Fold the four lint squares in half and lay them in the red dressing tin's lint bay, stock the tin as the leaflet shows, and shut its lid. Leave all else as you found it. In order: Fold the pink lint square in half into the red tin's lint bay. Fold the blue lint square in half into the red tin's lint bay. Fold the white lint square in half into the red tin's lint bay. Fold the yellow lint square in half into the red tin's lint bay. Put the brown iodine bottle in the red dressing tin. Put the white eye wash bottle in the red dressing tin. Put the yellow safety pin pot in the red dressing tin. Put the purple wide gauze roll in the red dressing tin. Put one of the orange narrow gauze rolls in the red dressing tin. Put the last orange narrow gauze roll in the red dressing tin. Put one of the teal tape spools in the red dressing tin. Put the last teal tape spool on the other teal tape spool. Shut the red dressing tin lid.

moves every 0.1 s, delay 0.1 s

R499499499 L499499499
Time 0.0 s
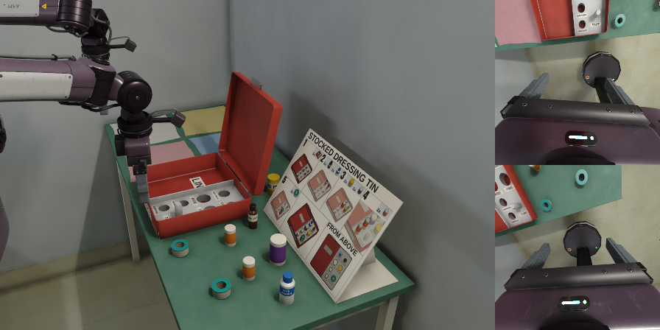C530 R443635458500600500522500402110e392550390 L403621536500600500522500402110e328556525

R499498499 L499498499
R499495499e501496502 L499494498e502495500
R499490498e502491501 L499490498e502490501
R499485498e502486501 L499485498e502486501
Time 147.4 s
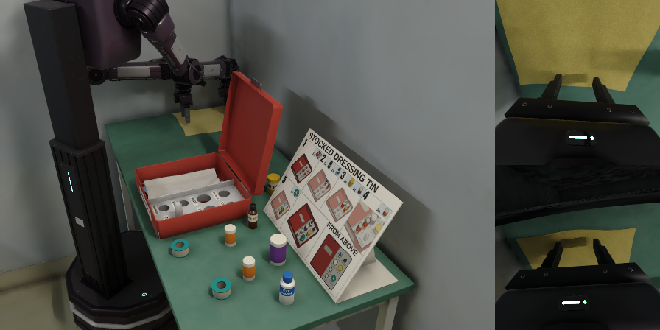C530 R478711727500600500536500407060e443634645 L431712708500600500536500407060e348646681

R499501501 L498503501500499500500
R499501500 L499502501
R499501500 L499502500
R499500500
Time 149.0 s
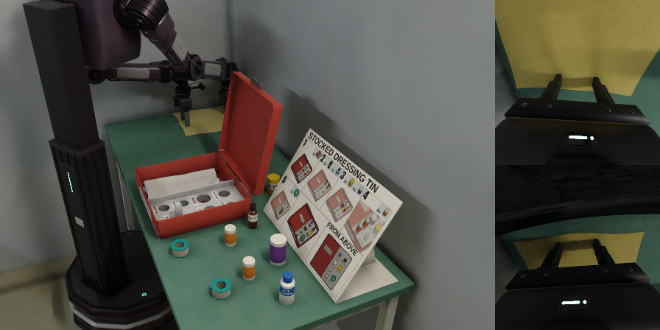C530 R478715728500600500536500407060e444631648 L430716709500600500536500407060e347646683

hold
hold
hold
L499502499500500500490
hold
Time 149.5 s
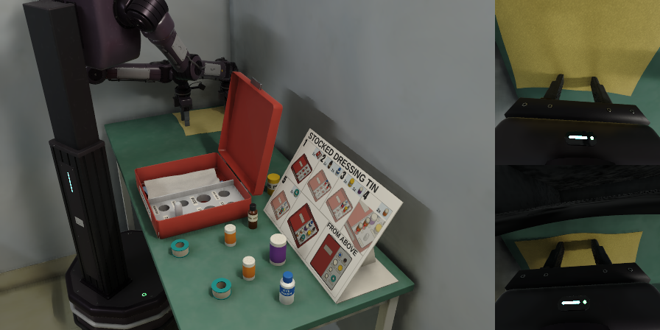C530 R478715728500600500536500407053e444631648 L430716709500600500536500407045e347646683

R499502498500500500494 L499502499500500500503
hold
hold
hold
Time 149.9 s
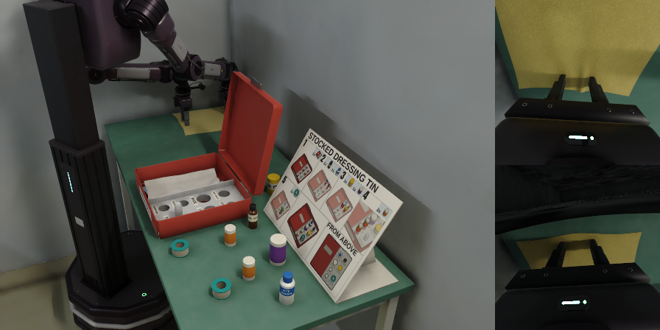C530 R478715728501600501536500407048e444632648 L430716709500600500536500407047e347646683

R499502498499500501492 L499502499500500500493
hold
R499502498500500500500
R499502497
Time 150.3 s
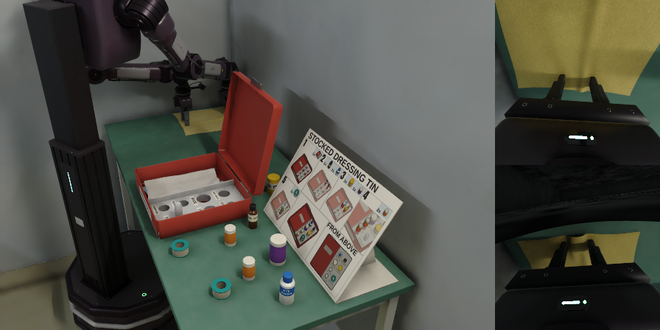C530 R478715728500600500536500407040e444631648 L430716709500600500536500407047e348646683

hold
L499502499500500500504
R499502497499500500503
hold
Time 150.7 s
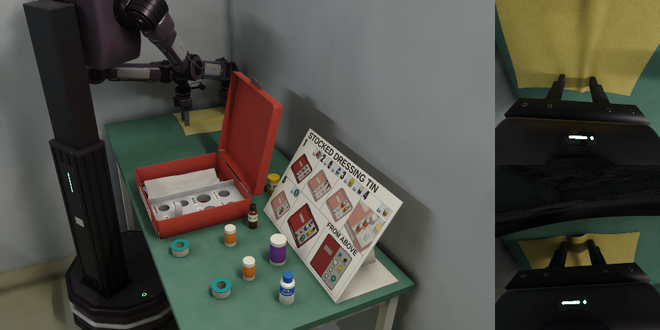C530 R478715728500600500537500407040e444631648 L430716709500600500536500407042e348646683

L499502499500500500490
L499502499500500500490
R499502498500500500490
R499502498500500500490
